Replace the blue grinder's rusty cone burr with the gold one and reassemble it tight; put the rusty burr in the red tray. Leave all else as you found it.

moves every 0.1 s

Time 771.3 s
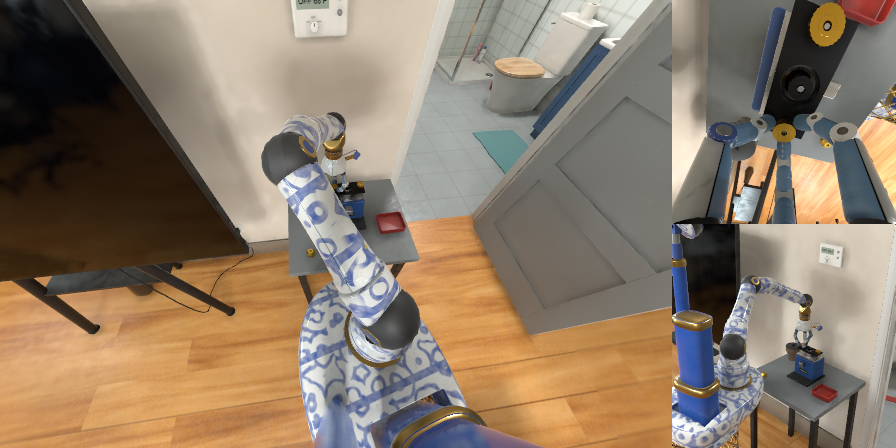C556 R498660401500600500488500401024t500480647i517510646m482510647e480567327

Rt500506497i492495496m509495496
Rt500510495i487493493m513492493
R500500500500500500500i489494495
hold
R500499499500495500500
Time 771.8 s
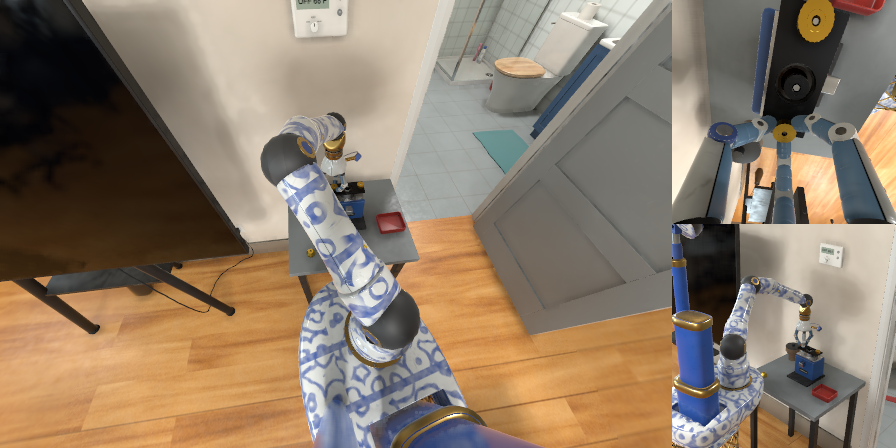C556 R498660401500600500483500401021t500481646i516509645m484509645e480568327

R500499499500474500500m511494495e503497500
R501499500500454500500
R501499500500445500500
R500499500500443500500
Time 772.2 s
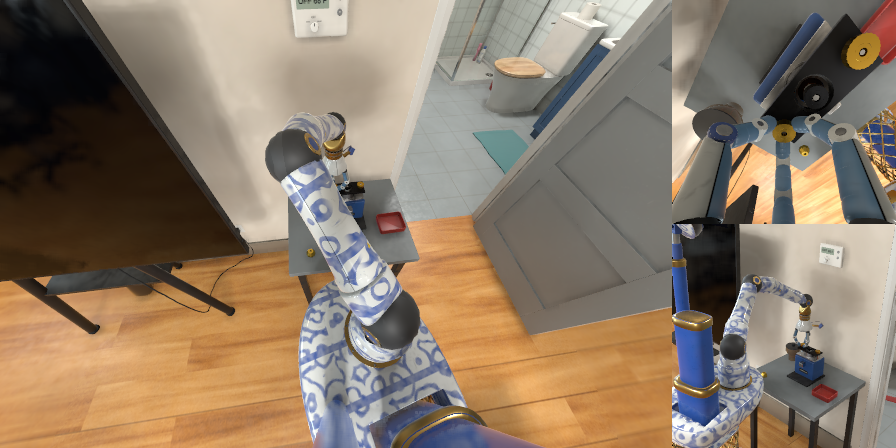C556 R498660401500600500538500407021t500482645i515510645m483508646e483565327

R500499500500443500500
R500500500500443501500
R501500500500443501500
R501499500500443500500i491492495m512495494
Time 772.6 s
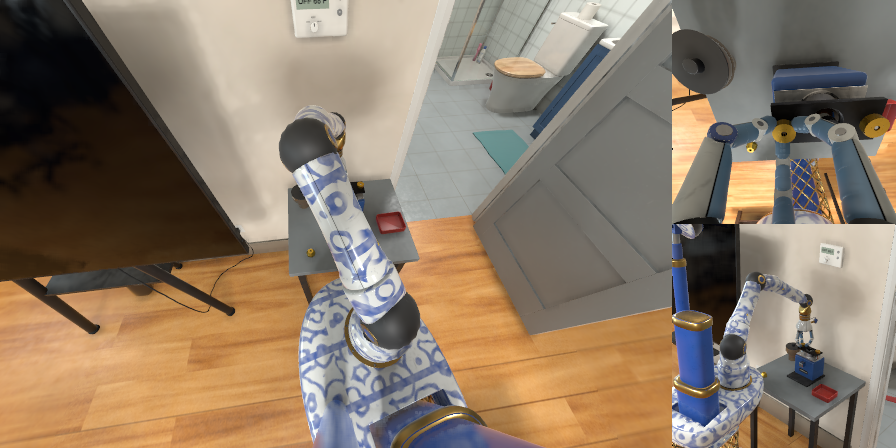C556 R498660401500600500594500466020t500482645i515510645m483508646e490561328

R500499500500443500500
R500500500500443501500
R500500500500443501500
R500499500500443500500
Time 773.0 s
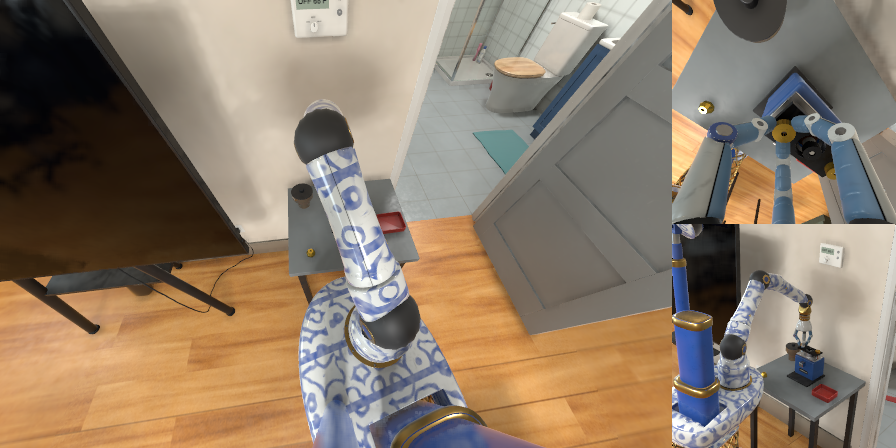C556 R498660401500600500589500546020t500481645i516509645m484508645e496558329

R500499500500443500500
R500500500499443500500
R500500500499443500500m512496494e512498503
R500500500499443501500
